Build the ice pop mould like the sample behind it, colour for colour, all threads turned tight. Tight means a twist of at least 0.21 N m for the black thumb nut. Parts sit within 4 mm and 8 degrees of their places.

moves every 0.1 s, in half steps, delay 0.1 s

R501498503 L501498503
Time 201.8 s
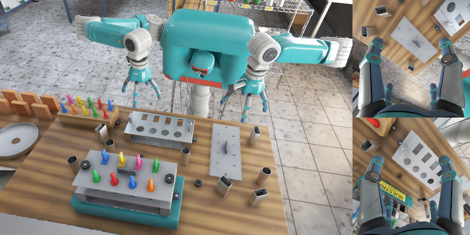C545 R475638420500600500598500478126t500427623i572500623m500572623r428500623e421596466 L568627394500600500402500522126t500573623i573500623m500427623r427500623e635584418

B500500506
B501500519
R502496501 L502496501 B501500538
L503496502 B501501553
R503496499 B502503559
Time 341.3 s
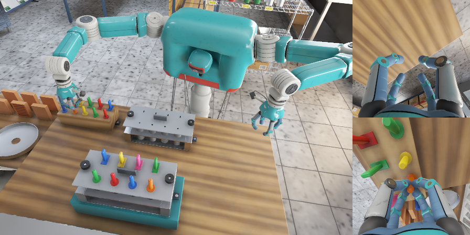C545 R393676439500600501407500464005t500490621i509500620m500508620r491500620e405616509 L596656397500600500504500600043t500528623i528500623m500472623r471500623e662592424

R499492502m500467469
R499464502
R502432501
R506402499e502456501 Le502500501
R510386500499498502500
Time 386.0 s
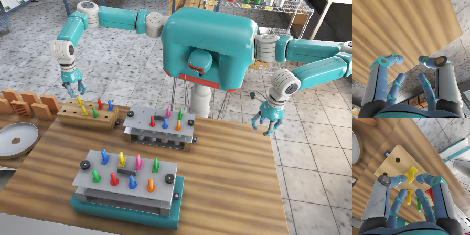C545 R395667453500600499599500486031t500477623i523500623m500522624r477500623e403606525 L596656397500600500504500600043t500528623i528500623m500472623r471500623e662591424

R500520500i499500500m500498500r501500500
R500528500502502501500t500504498i493500497m500493497r506500497
R499530502t500503500i496500500m500496500r503500500
R500524500t500504500i495500500m500495500r504500500
R500514500t500503501i497500501m500497501r502500501
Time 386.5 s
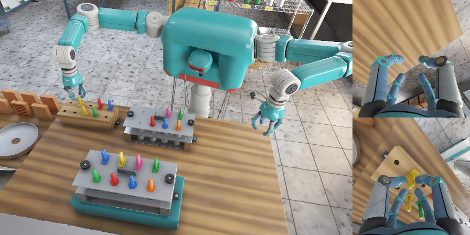C545 R395673453500600500599500485025t500480622i519500622m500518622r481500622e403608524 L596656397500600500504500600043t500528623i528500623m500472623r471500623e662591424

R502504501t500504500i496500500m500495500r504500500
R501500503t500504500i495500500m500495500r504500500
Rt500505500i495500500m500495500r504500500
Rt500504500i495500500m500495500r504500500
Rt500505500i499500500r499500500
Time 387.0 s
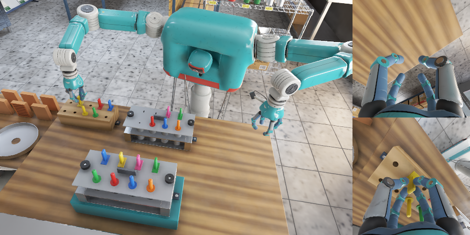C545 R395675453500600500599500485014t500485623i514500623m500513623r484500623e403609524 L596656397500600500504500600043t500528623i528500623m500472623r471500623e662591424

Rt500503500i496500499m500497499r503500499
Rt500511494i481500489m500482489r518500490
Rt500519486i468500476m500470476r532500478
R500492500t500519486i467500474m500470475r532500476
R500466500t500518486i467500472m500469473r533500474
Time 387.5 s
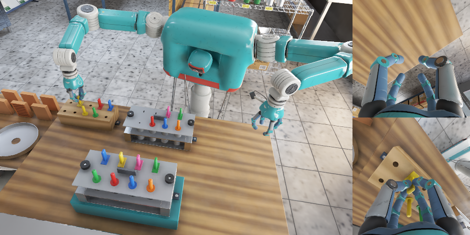C545 R395675453500600500599500485002t500492621i511500623m500508622r486500623e403609524 L596656397500600500504500600043t500528623i528500623m500472623r471500623e662591424

R502438501t500520484i464500468m500467469r536500470
R504416501t500521483i463500466m500466467r537500468e504468505
R511406498t500522482i463500465m500465466r538500466e506462499
R539410493t500522481i462500463m500465464r538500465e506468492
R572420486
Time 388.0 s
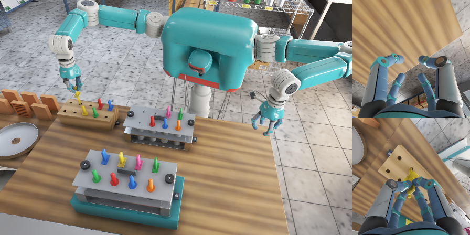C545 R396659453500600500599500485001t500493621i511500622m500508622r486500622e403603525 L596656397500600500504500600043t500528623i528500623m500472623r471500623e662591424

R596434481
R608446477t500523481i461500461m500464462r539500463
R616464475t500524480i460500459m500463460r540500461
R619482475t500524479i460500458m500462459r540500459
R621494476
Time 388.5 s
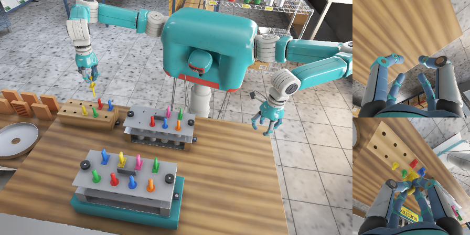C545 R421643447500600500599500485001t500493620i511500622m500507622r487500622e405599517 L596656397500600500504500600043t500528623i528500623m500472623r471500623e662591424

R622502474e520496429
R622506474e527500419
R622506474e533502416
R622508474
R621510476
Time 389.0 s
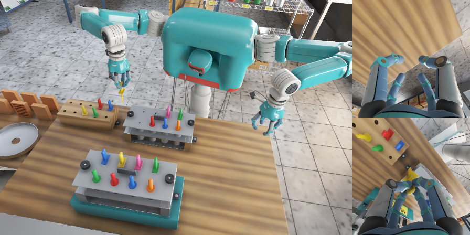C545 R454644439500600500599500485001t500493620i511500622m500507622r487500622e411599496 L596656397500600500504500600043t500528623i528500623m500472623r471500623e662591424

R615508477
R607512479
R585518483
R558524489
R529514496
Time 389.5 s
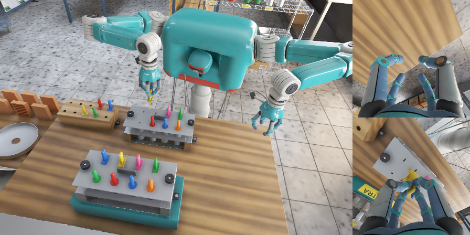C545 R483648433500600500599500485001t500493620i511500622m500507622r487500622e425600475 L596656397500600500504500600043t500528623i528500623m500472623r471500623e662591424

Rt500523480i460500457
R502498501
hold
R501498503501500498500
R498500506500500493500
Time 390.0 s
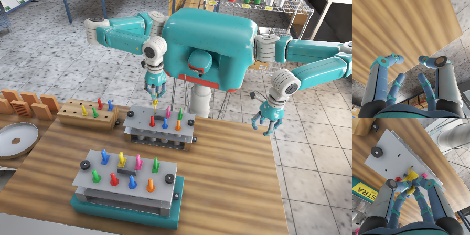C545 R487650432500600500599500485001t500493620i511500622m500507622r487500622e428602472 L596656397500600500504500600043t500528623i528500623m500472623r471500623e662591424

R496500509498502489500
R497502508498502492500
R501502503
R502506501
R502508501
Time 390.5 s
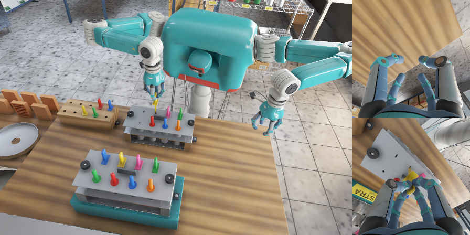C545 R487651433506600499598494484001t500493620i511500622m500507622r487500622e425604474 L596656397500600500504500600043t500528623i528500623m500472623r471500623e662591424

R501508503
R501508503
Rt500523482r541500459
hold
hold
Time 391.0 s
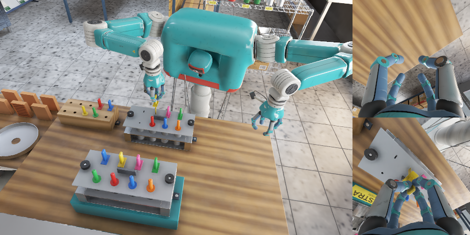C545 R487653433506600500599494484001t500493620i511500622m500507622r487500622e425605474 L596656397500600500504500600043t500528623i528500623m500472623r471500623e662591424

R502520501
R502544501e494520501
R501556503e497526501
R500554500t500518487i466501471m500468472r534501472e498526499
R502538501t500506496i486500492m500487492r514500493e498526499
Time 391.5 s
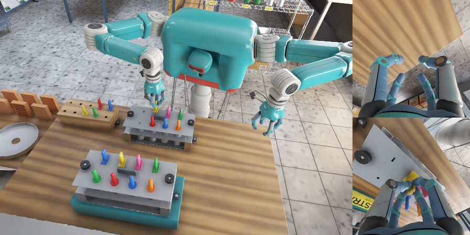C545 R487663433506600500599494484001t500493620i511500622m500507622r487500622e425609474 L596656397500600500504500600043t500528623i528500623m500472623r471500623e662591424

R501518503t500499500i501500500m500501500r499500500e496514502
R501506503t500498500i502500500m500502500r498500500
Rt500497500i502500500m500503500r498500500
Rt500496500i503500500m500503500r497500500
Rt500491501i507500500m500510500r493500500
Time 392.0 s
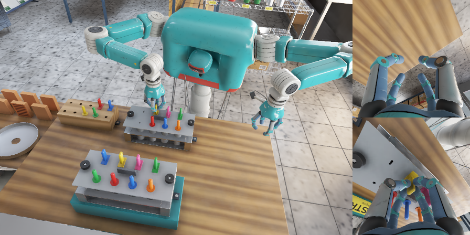C545 R487667433506600500599494484008t500489621i514500623m500511622r484500623e425612474 L596656397500600500504500600043t500528623i528500623m500472623r471500623e662591424

Rt500492502
Rt500494502m500507501r498500501
Rt500497501m500504501
hold
R500492500
R500470500
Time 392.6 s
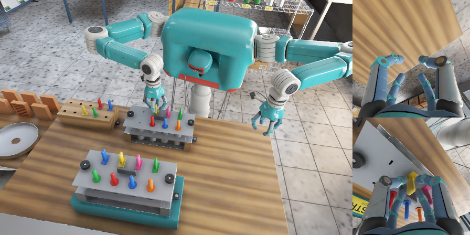C545 R487668433506600500599494484026t500480623i521500623m500520623r479500623e425612474 L596656397500600500504500600043t500528623i528500623m500472623r471500623e662591424

R496448502500502500500
R482444502500512500500
R460454502502524501500
R430474503502528501500
R404490502502530501500
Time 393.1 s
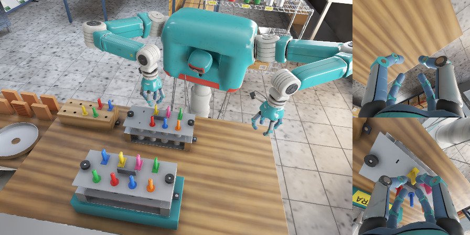C545 R483657433506600500597495475027t500480623i521500623m500520623r480500623e422606477 L596656397500600500504500600043t500528623i528500623m500472623r471500623e662591424

R391504503502530501500
R388512504501530503500e461496563
R388516504501528503500
R388516501501528503500
R387516502502528504500
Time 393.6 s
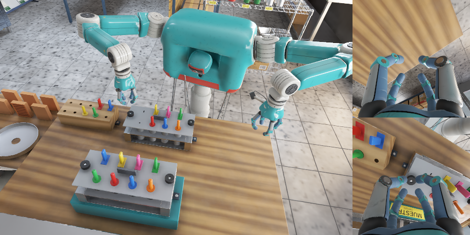C545 R454659434504600499586496449027t500480623i521500623m500520623r480500623e411606493 L596656397500600500504500600043t500528623i528500623m500472623r471500623e662592424

R388516504502530504500
R396516504501530503500
R406518503501528503500
R424518501501528503500
R444516500501528503500e497498508
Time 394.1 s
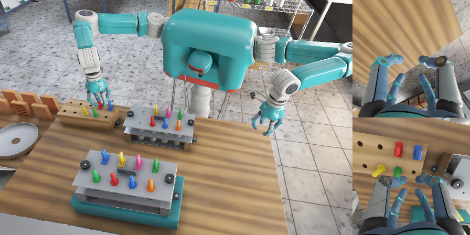C545 R425664434502600500569499428027t500480623i521500623m500520623r480500623e406608504 L596656397500600500504500600043t500528623i528500623m500472623r471500623e662592424

R470510501501516503500e498496506
hold
hold
hold
hold
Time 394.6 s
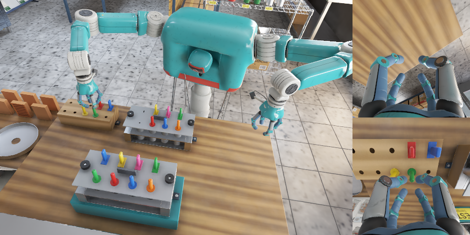C545 R417667435500600500559500420027t500480623i521500623m500520623r480500623e406608505 L596656397500600500504500600043t500528623i528500623m500472623r471500623e662591424

hold
R502508501500502500500
R502520501r501500499
R501532503t500504498i493500497m500493497r508500496
R501534503t500503500i497500500m500497500r504500500
R501526503t500509501i491500501m500491501r507500501
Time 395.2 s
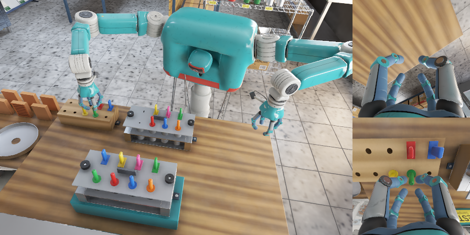C545 R417671434500600500559500419025t500481622i520500622m500519623r481500622e406610505 L596656397500600500504500600043t500528623i528500623m500472623r471500623e662591424

R500516500t500504499i494500498m500493498r506500498
R500506500t500517490i475500484m500474484r525500484
Rt500503500i497500500m500497500r503500500
Rt500510496i485500493m500486493r514500493
Rt500521486i471500477m500471477r529500477
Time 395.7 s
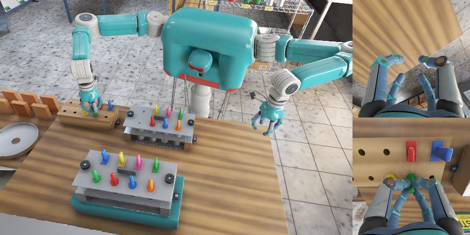C545 R417676434500600500559500419007t500489621i511500620m500510621r490500621e406612505 L596656397500600500504500600043t500528623i528500623m500472623r471500623e662591424

Rt500528476i463500462m500463461r537500462
Rt500526479i466500467m500466467r534500467
Rt500524481i467500470m500468470r532500470
Ri468500471
R502492501
R502470501
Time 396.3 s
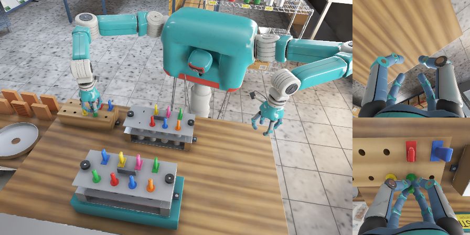C545 R417675434500600500559500419005t500490621i509500621m500509621r491500621e406612505 L596656397500600500504500600043t500528623i528500623m500472623r471500623e662591424

R501444503
R501422503499500502500
R504414501
R527426492
R553442483
